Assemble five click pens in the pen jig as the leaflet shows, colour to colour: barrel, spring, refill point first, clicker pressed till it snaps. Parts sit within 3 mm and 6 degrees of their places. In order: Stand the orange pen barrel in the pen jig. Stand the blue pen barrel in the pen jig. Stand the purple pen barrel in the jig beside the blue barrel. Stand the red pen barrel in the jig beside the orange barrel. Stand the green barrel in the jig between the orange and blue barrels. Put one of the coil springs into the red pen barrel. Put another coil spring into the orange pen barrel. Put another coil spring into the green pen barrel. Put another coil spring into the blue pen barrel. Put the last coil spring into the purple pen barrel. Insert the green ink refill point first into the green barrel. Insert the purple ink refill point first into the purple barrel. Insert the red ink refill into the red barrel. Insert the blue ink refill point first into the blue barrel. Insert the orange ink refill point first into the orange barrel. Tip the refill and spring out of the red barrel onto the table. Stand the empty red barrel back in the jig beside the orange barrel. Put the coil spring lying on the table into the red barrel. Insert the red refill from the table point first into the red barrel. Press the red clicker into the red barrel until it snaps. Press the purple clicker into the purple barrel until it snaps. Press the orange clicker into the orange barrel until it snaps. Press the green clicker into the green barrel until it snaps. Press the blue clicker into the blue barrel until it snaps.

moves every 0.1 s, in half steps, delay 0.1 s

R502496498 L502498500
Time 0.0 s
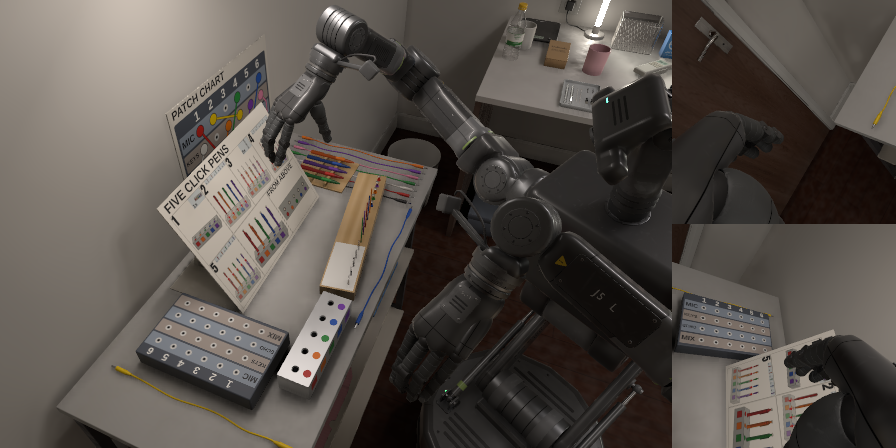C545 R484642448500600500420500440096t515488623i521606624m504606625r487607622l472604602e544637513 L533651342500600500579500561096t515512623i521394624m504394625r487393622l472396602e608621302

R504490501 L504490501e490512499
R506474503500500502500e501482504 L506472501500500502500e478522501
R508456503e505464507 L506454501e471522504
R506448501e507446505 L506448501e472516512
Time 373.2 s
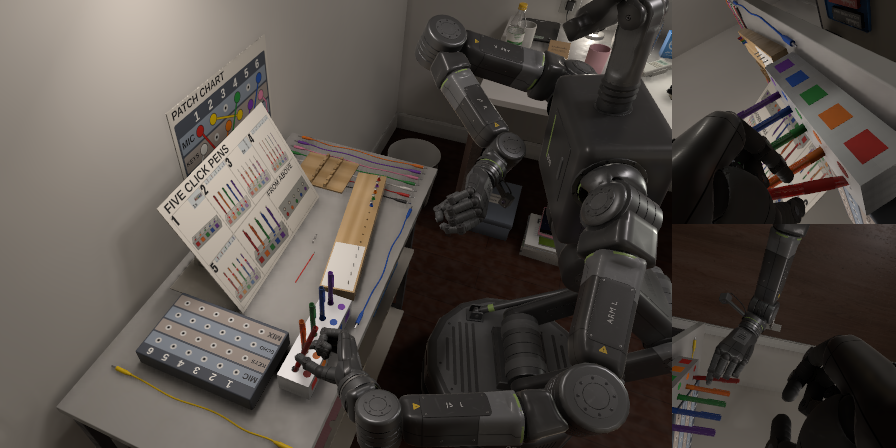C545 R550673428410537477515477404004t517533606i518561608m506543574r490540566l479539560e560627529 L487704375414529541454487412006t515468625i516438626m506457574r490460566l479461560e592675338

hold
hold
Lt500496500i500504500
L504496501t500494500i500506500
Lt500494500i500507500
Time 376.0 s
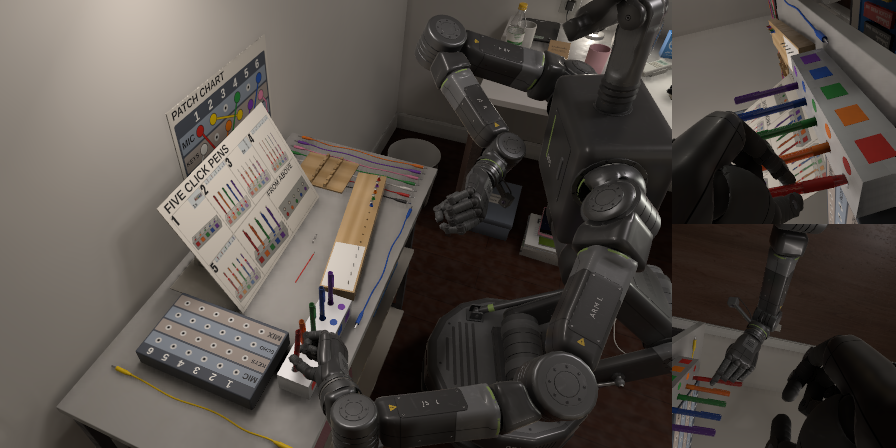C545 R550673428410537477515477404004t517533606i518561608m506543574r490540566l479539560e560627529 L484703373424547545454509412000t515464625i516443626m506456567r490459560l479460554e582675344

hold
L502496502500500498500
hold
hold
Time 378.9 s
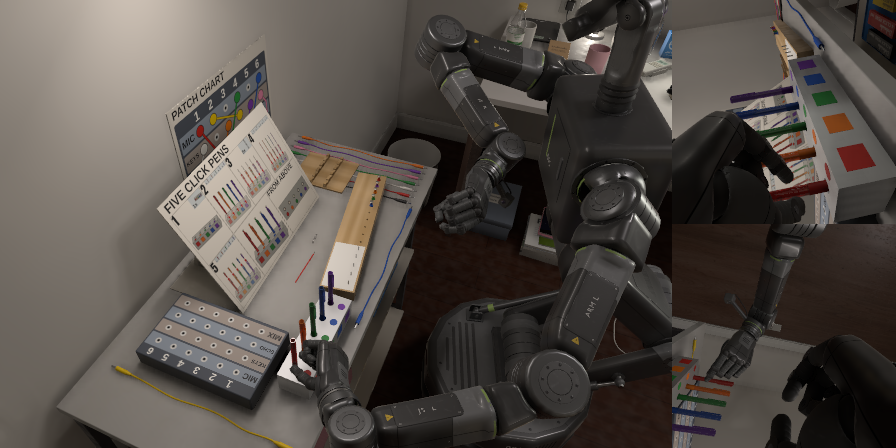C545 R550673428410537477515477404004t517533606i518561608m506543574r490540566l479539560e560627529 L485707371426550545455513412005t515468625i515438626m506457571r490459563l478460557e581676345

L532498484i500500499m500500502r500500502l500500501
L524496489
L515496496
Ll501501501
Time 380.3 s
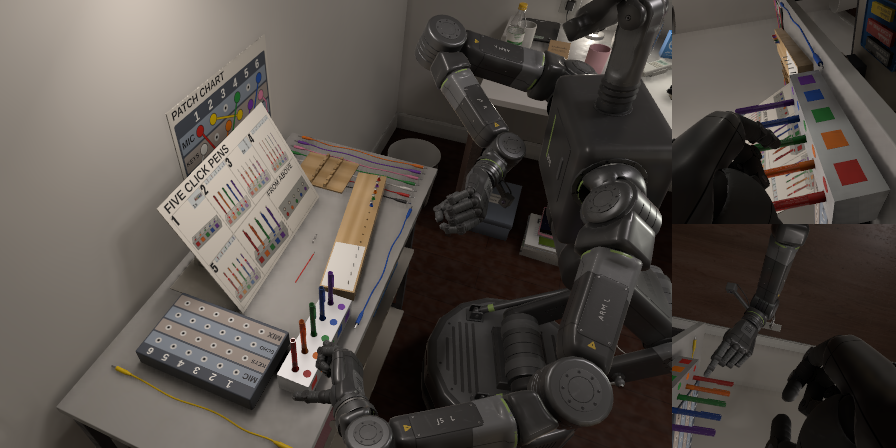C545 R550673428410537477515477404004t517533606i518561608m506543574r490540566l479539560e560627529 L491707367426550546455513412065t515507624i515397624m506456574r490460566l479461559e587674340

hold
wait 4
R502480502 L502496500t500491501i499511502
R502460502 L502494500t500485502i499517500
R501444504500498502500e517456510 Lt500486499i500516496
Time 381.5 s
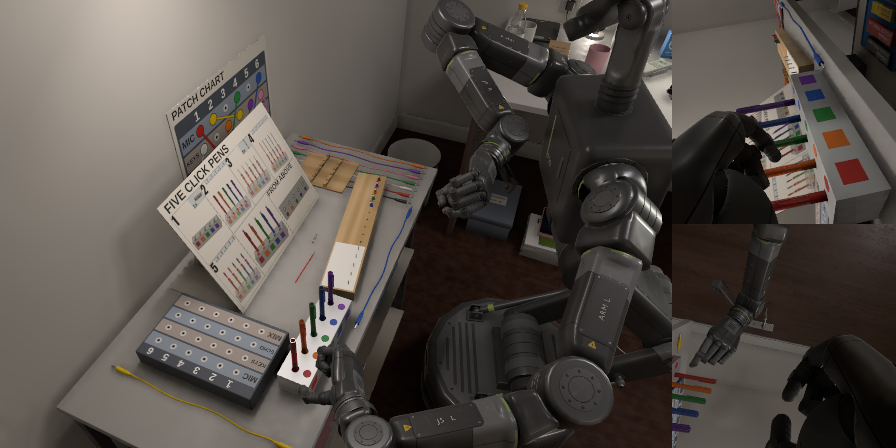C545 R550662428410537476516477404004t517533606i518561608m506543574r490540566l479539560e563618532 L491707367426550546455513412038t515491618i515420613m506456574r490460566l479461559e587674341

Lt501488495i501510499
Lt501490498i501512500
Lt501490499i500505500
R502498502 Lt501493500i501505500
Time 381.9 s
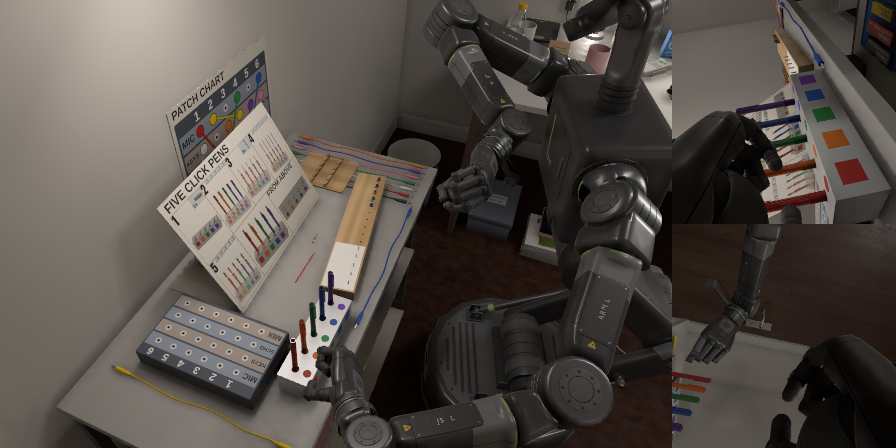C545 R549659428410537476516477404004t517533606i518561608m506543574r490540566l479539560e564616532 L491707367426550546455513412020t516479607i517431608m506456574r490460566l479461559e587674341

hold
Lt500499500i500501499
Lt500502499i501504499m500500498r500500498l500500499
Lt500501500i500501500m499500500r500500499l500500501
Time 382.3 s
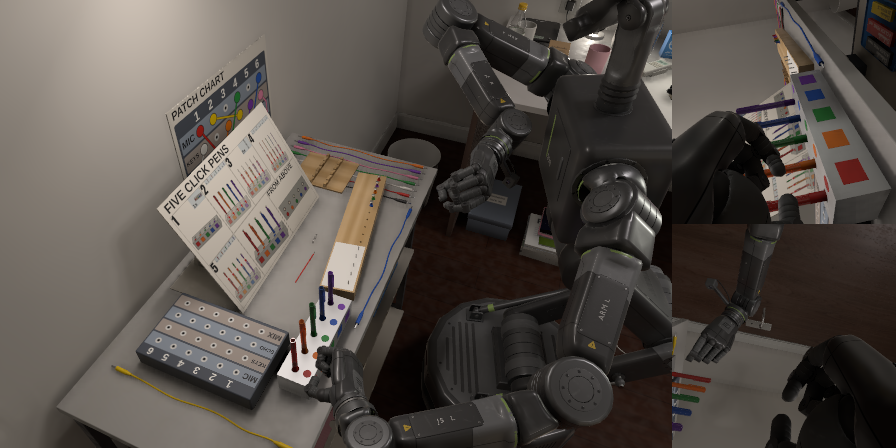C545 R549659428410537476516477404004t517533606i518561608m506543574r490540566l479539560e564616533 L491707367426550546455513412008t518470607i518438608m506456574r490460566l479461559e587674341

Li500500501m500500501r500500501
L502488502t500496499i500501499m500500499r500500499l500500499
L502472502t500496500i499500500m500500501r500500501l501500500
L502450502t500498499i500502499m500500499r500500499l500500499
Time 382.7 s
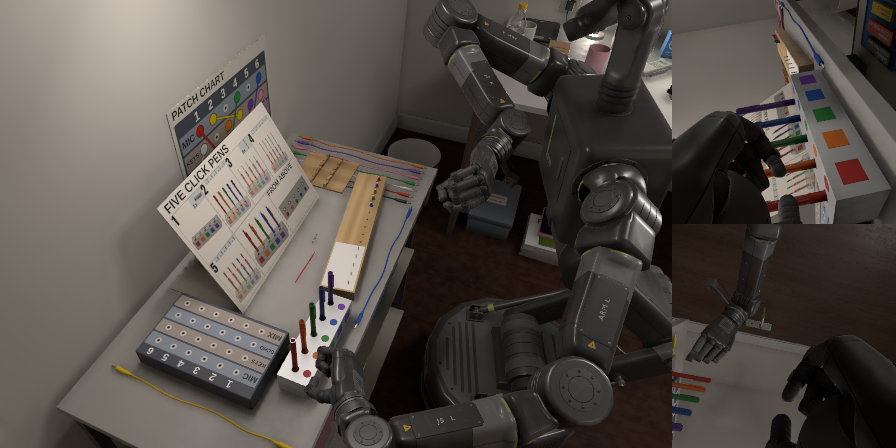C545 R549659428410537476516477404004t517533606i518561608m506543574r490540566l479539560e564616533 L491706367426550546455513412008t517470606i518439608m506457574r490460566l479461560e587674340

L504432501t500499501i500499501m500500501r500500501l500500501
L504420501
L502412502
L502414502
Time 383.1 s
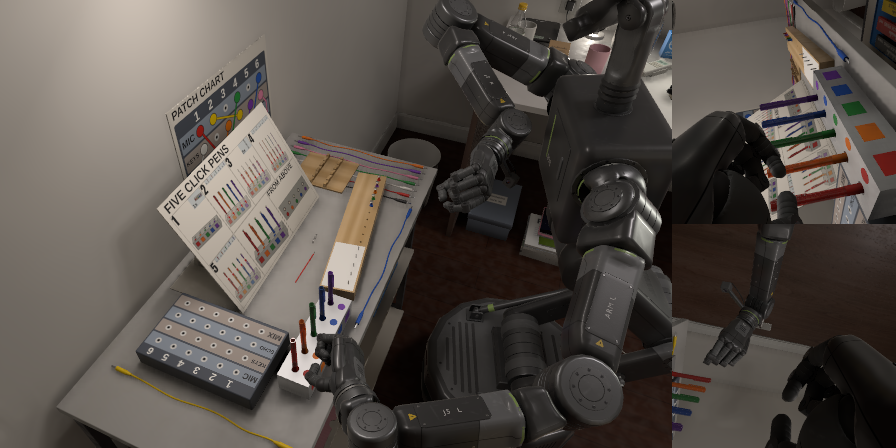C545 R549659428410537476516477404004t517533606i518561608m506543574r490540566l479539560e564616533 L491697367426550545455513412005t517468606i518439608m506457574r490460566l479461559e588670338

L502422502
L502440500
L502456502
L502472502
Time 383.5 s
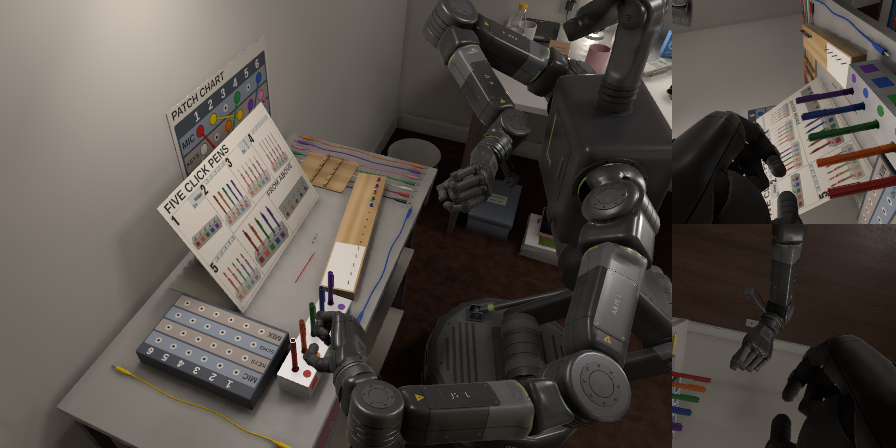C545 R549659428410536476516477404004t517533606i518561608m506543574r490540566l479539560e564616533 L491680367426550545455513412005t517468607i518438608m506457574r490460566l478461560e587665337

L502486502
hold
hold
hold
hold
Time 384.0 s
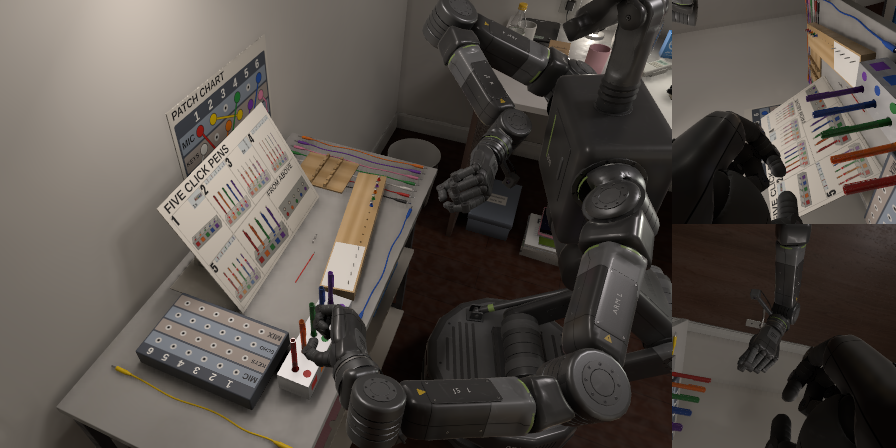C545 R549659428410537476516477404004t517533606i518561608m506543574r490540566l479539560e564616533 L491677367426550545455513412005t517468607i518438608m506457574r490460566l478461560e587664338

hold
L501496504
L495492509504498503500
L485488518507496505500
L476484529513494506500
L467480538519492509500
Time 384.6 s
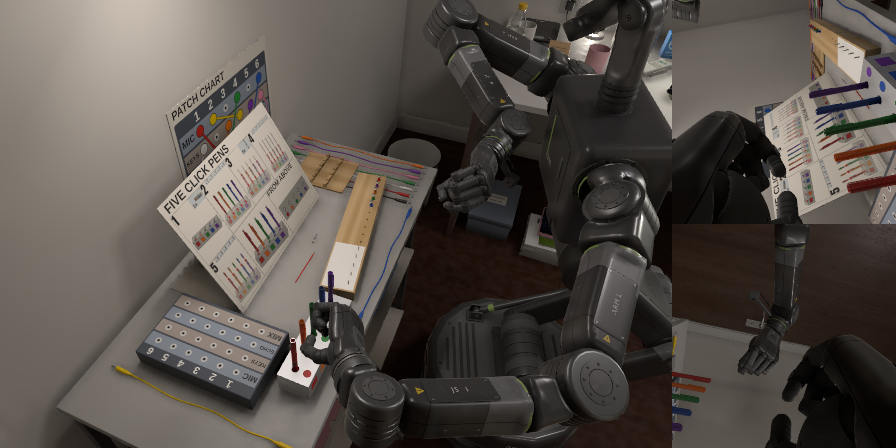C545 R549659428410537476516477404004t517533606i518561608m506543574r490540566l479539560e564616533 L489676369425547546456515412005t517468607i518438608m506457574r490460566l478461560e586665338

L458474545523490511500e482514514
L453468550527486512500e482516514
L446462553533484511500e479520519
L442462557539480509500e472530524
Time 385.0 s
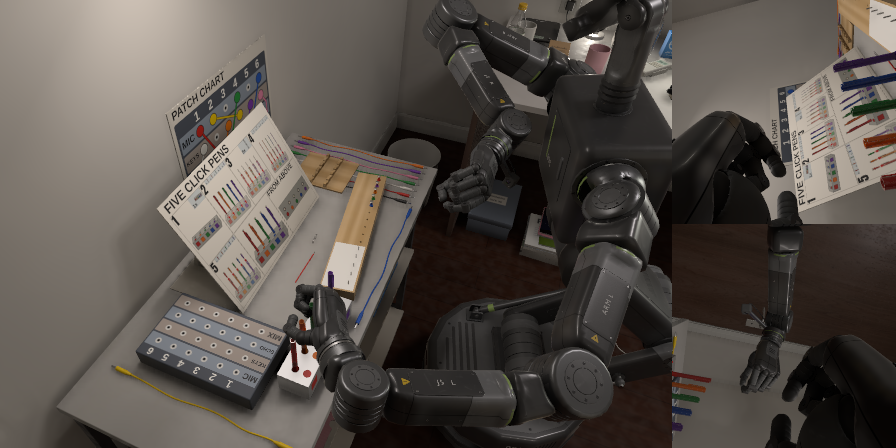C545 R549659428410537476516477404004t517533606i518561608m506543574r490540566l479539560e564616533 L481671377419536547460525412005t517468607i518438608m506457574r490460566l478461560e583667341

L438460554541478508500e474532529
L436460554546476504500e474534531
L436462552551474499500e471536534
L435470550553472493500e472540541
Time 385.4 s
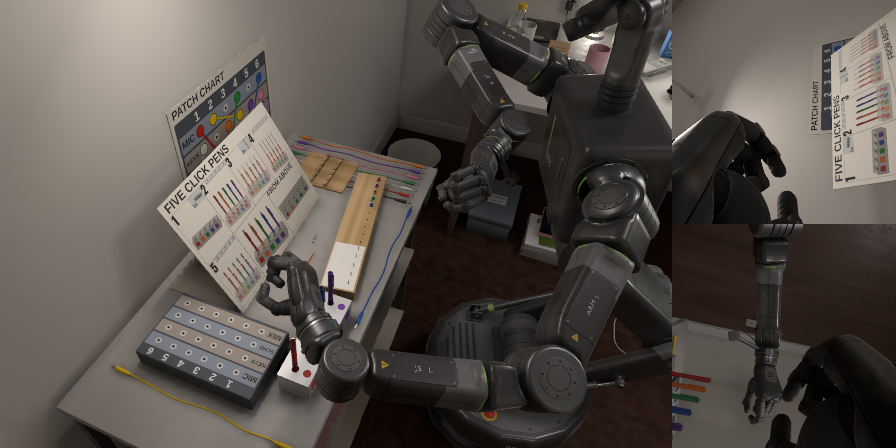C545 R549659428410537476516477404004t517533606i518561608m506543574r490540566l479539560e564616533 L469664386412521543469545416005t517468607i518438608m506457574r490460566l478461560e577673346

L435478548554470487500e472542545
L435492544555468479500e473542549
L439510544556470471500e475544553
L443528547556472463500e474544557
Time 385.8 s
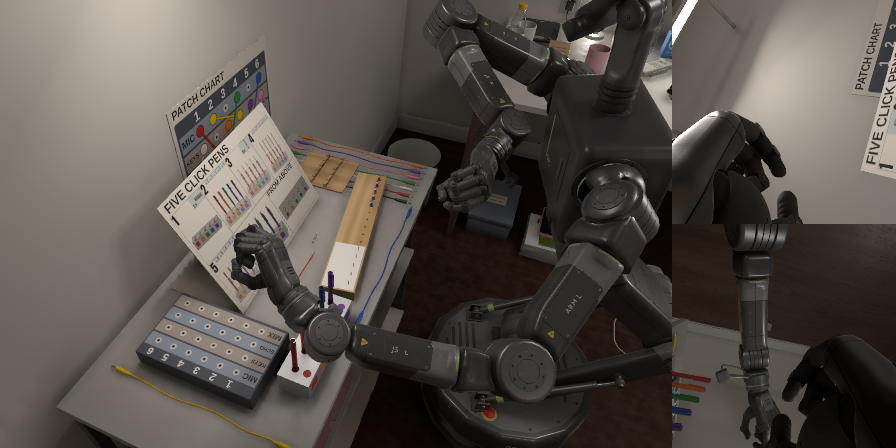C545 R549659428410537476516477404004t517533606i518561608m506543574r490540566l479539560e564616532 L454659396406515530492577437005t517468607i518438608m506457574r490460566l478461560e571681355

L450550554555474455500e475546561
L461566563551478449500
L473582577548482442500
L483584578543486439500e481538568
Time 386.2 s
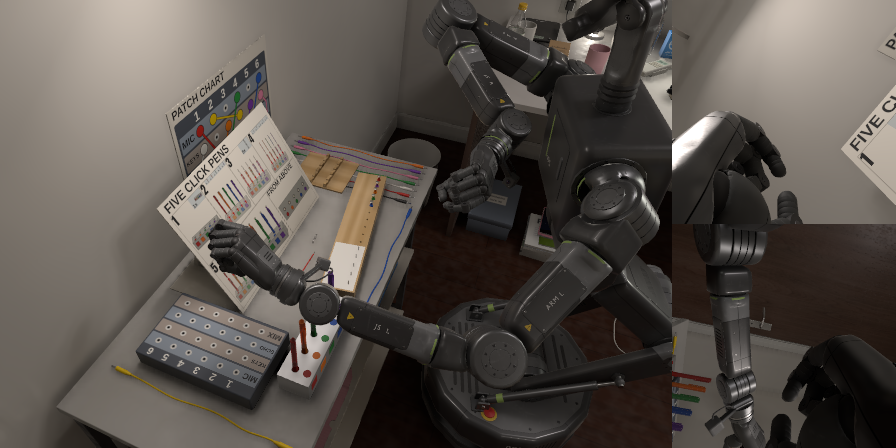C545 R549659428410537476516477404004t517533606i518561608m506543574r490540566l479539560e564616532 L443669406408533523526592471005t517468607i518438608m506457574r490460566l478461560e566689366

L491568563530484442500e481528564
L497544538516484446500e479512554
L502522518505484452500e478500545
L509516511498488453500e476494541
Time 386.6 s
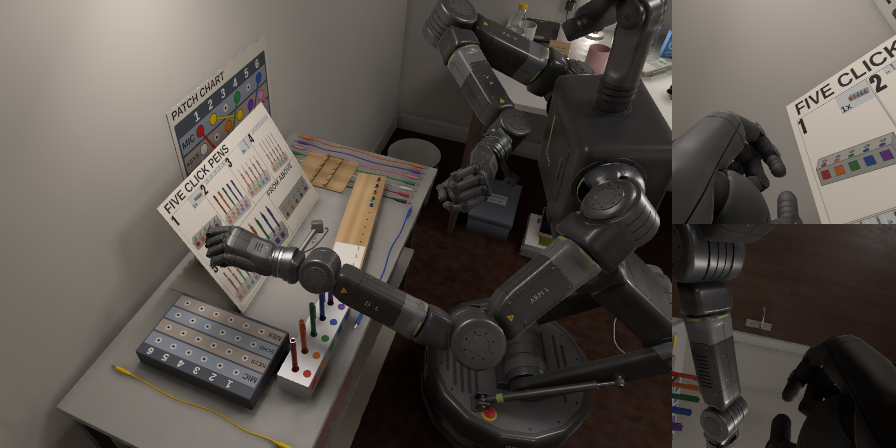C545 R549659428410537476516477404004t517533606i518561608m506543574r490540566l479539560e564616532 L441684418425561524562578495005t517468607i518438608m506457574r490460566l478461560e563694378

L518514515496494453500e476492539
L528514520496498453500e478492539
L537512525498504455500e481492538
L543510528498508457500e483490536
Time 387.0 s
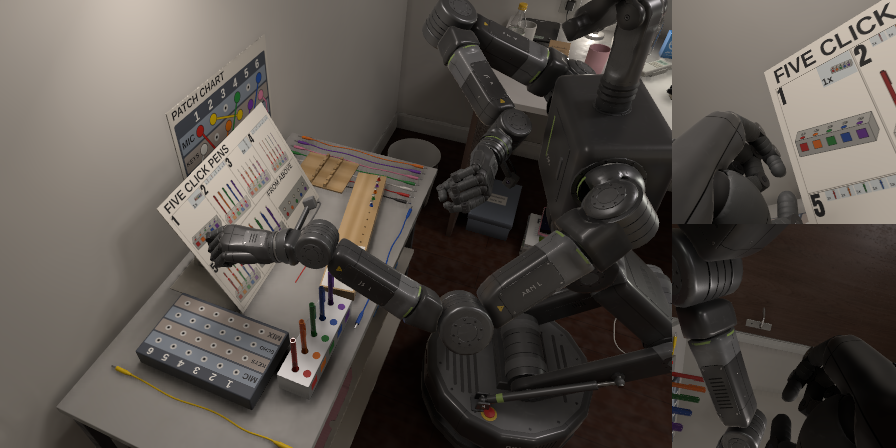C545 R549659428410537476516477404004t517533606i518561608m506543574r490540566l479539560e564616532 L444688420444580520582558498005t517468607i518438608m506457574r490460566l478461560e559693386

L548508531498510459500e483490534
L550504531497512463500e483488532
L552502531499516466500e486490530
L551498529498518467500e486488528
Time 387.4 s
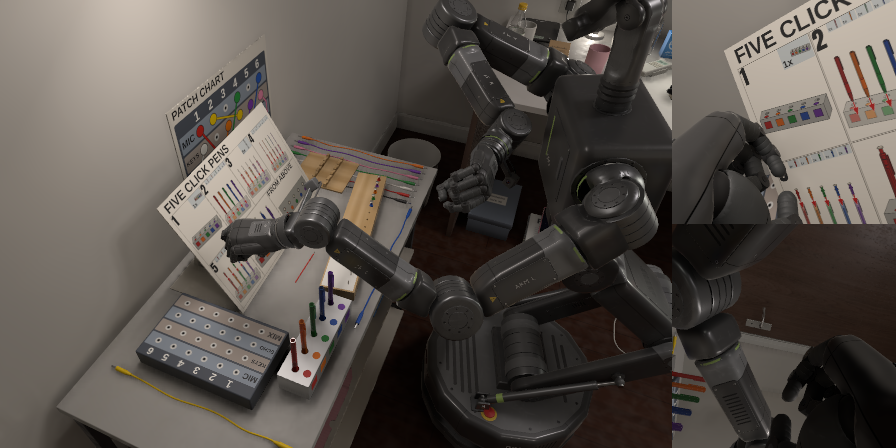C545 R549659428410537476516477404004t517533606i518561608m506543574r490540566l479539560e564616532 L454691426473594521595530492005t517468607i518438608m506457574r490460566l478461560e556692393

L549496525498516471500e489488525
L545496522499514476500e491490521
L542494520499514480500e491492519
L534494517498514484500e492492517
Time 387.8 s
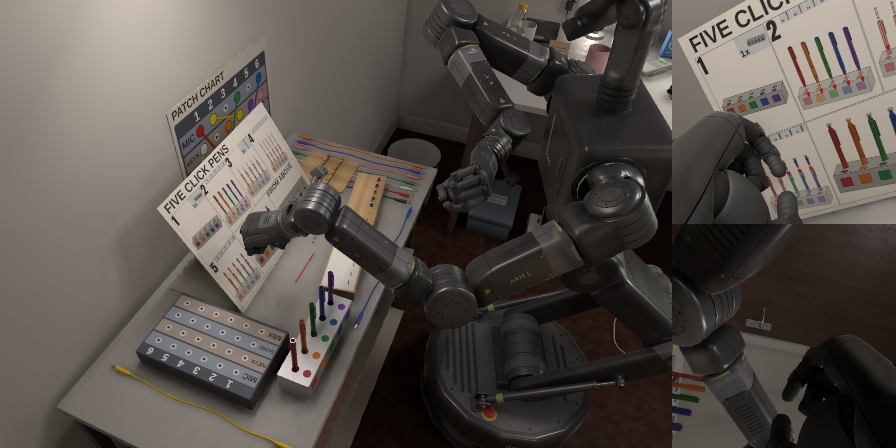C545 R549659428410536476516477404004t517533606i518561608m506543574r490540566l479539560e564616532 L465692431494597522598510481005t517468607i518438608m506457574r490460566l478461560e554690398

L528492514500510488500e494494513
L521494511499508490500e497494510
L513496506
hold
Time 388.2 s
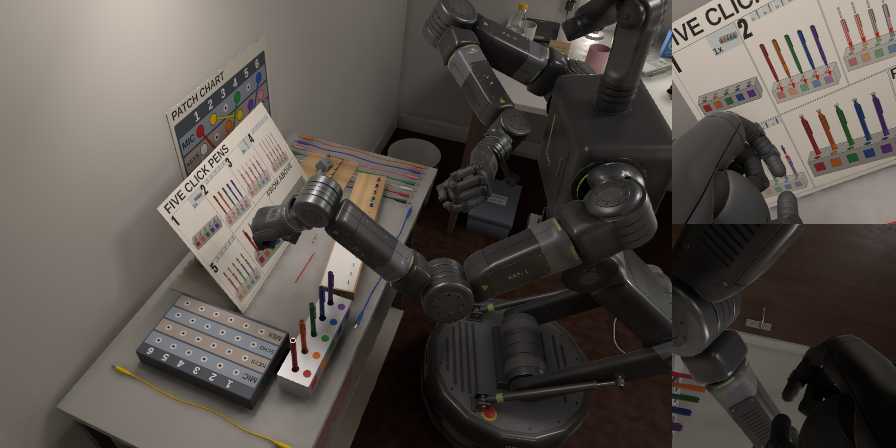C545 R549659428410536476516477404004t517533606i518561608m506543574r490540566l479539560e564616532 L471691434505597522596501473005t517468607i518438608m506457574r490460566l478461560e553689400

hold
hold
L510506517
L517516535
L526530558e515526508
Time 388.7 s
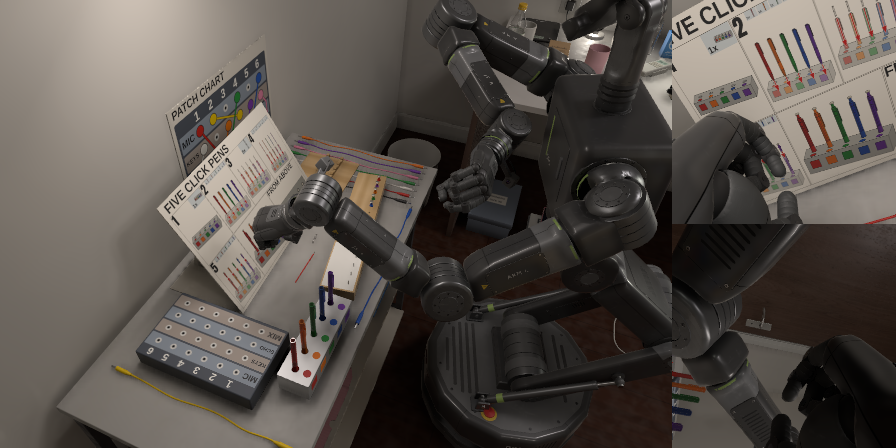C545 R549659428410537476516477404004t517533606i518561608m506543574r490540566l479539560e564616532 L472691435506597522596500473005t517468607i518438608m506457574r490460566l478461560e553690401

L531536571e516526504
L535544582e516526500
L538546588e516522500
L540550592e515522506
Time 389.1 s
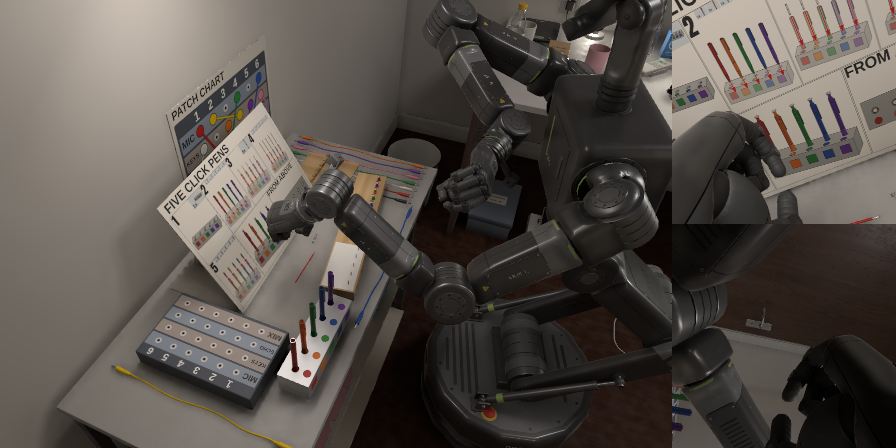C545 R549659428410537476516477404004t517533606i518561608m506543574r490540566l479539560e564616532 L477699447506598521596500473005t517468607i518438608m506457574r490460566l478461560e556695402

L536548588e513518510
L532550575e509516507
L525546556e506510499
L516540530e509510495
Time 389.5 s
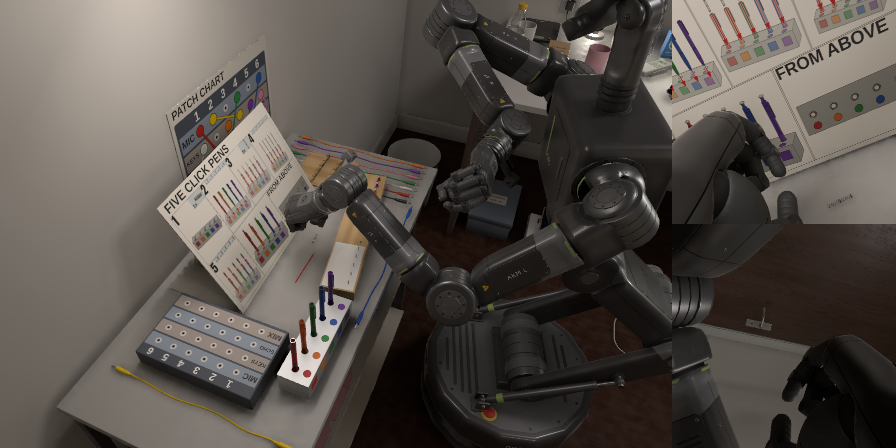C545 R549659429410537476516477404004t517533606i518561608m506543574r490540566l479539560e564616532 L484709465506598521596500473005t517468607i518438608m506457574r490460566l478461560e558698403

L508530513
L504516503
L502506502
hold
